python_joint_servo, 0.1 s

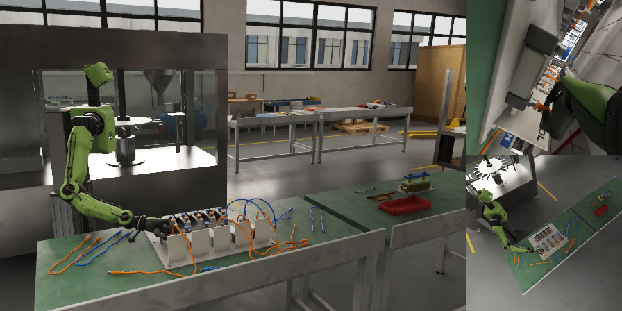R joints 0 40 73 6 -42, 572 -516 939, 71 -69 -17, 70 71 1, 0, tips 15 39 105, 18 59 108, 7 45 63, -10 43 56. Torso joints 781. Base. Camera 908 -1873 1629, -7 97 -24, 100 8 1
arm.servo_j([0.006, 0.706, 1.282, 0.104, -0.742])
arm.gripper.move(0.000)
arm.move_thumb(0.015, 0.039, 0.105)
arm.move_index(0.018, 0.059, 0.108)
arm.move_middle(0.007, 0.045, 0.063)
arm.move_ring(-0.010, 0.043, 0.056)
torso.move(0.781)
base.move(0.000, 0.000, 0.000)

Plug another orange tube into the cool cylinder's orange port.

arm.servo_j([-0.001, 0.702, 1.274, 0.093, -0.739])
arm.move_thumb(0.023, 0.065, 0.085)
arm.move_index(0.025, 0.031, 0.086)
torso.move(0.780)
